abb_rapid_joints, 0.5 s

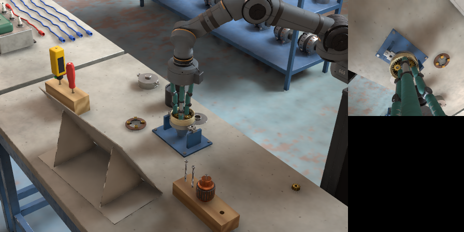R joints 17 19 64 60 -18 66 -134, 609 -326 916, 0 0 -100, 99 -16 0, 30. Torso joints 836. Base. Camera 1571 839 1953, -51 -64 -57, -79 61 2
MoveAbsJ [16.6,18.5,63.6,59.7,-18.3,66.3,-133.9], vmax, fine, tool0;
g_MoveTo 30.3;
Set_torso [835.6];
Set_base [0.0,0.0,0.0];

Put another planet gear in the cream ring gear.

MoveAbsJ [16.8,17.9,62.1,59.5,-19.6,68.5,-134.0], vmax, fine, tool0;
g_MoveTo 45.4;
